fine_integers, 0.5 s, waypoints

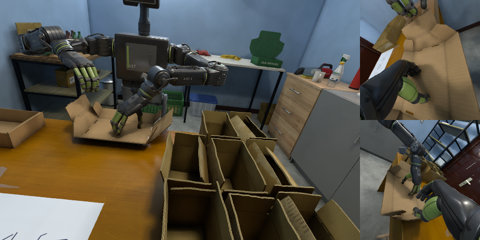R 477 -116 138, 15 24 -96, 46 84 28, 26, tips 16 25 123, 21 66 125, 4 67 125, -12 64 122, -27 73 109. L 527 36 17, 0 0 -100, -48 88 0, 68, tips 15 -7 125, 21 -91 126, 4 -89 125, -12 -92 122, -27 -93 108. Base. Camera 1134 191 384, -89 5 -46, 0 99 11
47681,-11558,13821,7548,29345,4176,2587,1563,2521,12332,2125,6552,12503,382,6664,12514,-1244,6420,12186,-2720,7331,10912,52708,3582,1735,7745,-30441,-11,6788,1536,-691,12497,2104,-9075,12560,410,-8882,12502,-1249,-9174,12168,-2737,-9287,10789,0,0,0

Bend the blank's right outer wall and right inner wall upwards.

53017,-11000,15148,9654,28768,3756,9600,1500,-1201,12262,2135,10614,12368,372,10621,12477,-1240,10674,12202,-2819,10375,10238,58853,3414,1931,7791,-30415,21,7791,1513,114,12495,2103,-9436,12559,399,-9546,12540,-1237,-9527,12166,-2736,-9587,10695,-13,-4,-1
